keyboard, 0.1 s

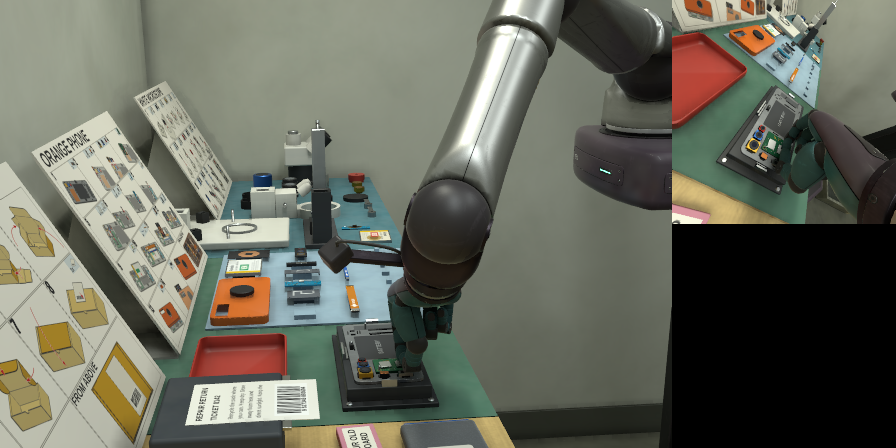R 70 381 811, -2 100 5, -7 -5 100, 0, tips 17 40 104, 20 51 105, 7 45 63, -10 43 56, -22 42 51. Base. Camera 406, -1 25 97, 100 2 0

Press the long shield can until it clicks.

> r3
